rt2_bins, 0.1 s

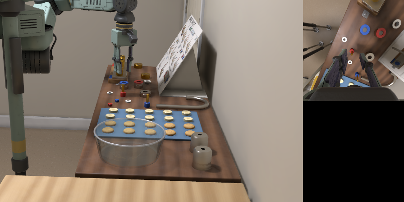R 564 -49 111, 1 1 -100, 99 -13 1, 35. Base. Camera -377 -1419 558, 59 74 -33, 79 -61 5

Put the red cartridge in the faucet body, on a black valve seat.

0 127 126 124 128 128 128 181 128 128 128
